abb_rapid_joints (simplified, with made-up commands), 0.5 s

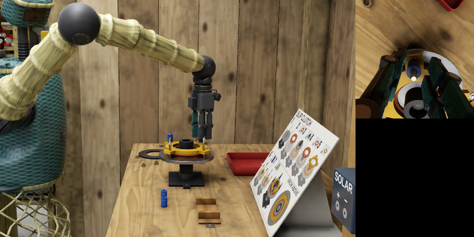R joints 133 28 48 98 -54 -71 18, 754 -110 156, 0 0 -100, 53 -85 0, 33. Torso joints 497. Base. Camera 881 -1688 512, -13 97 -19, 99 14 1
MoveAbsJ [132.6,28.0,48.4,98.1,-53.9,-70.7,18.0], v10, fine, tool0;
g_MoveTo 33.5;
Set_torso [497.4];
Set_base [0.0,0.0,0.0];

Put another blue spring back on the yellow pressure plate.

MoveAbsJ [137.1,33.9,48.1,99.5,-53.7,-75.6,14.7], v200, fine, tool0;
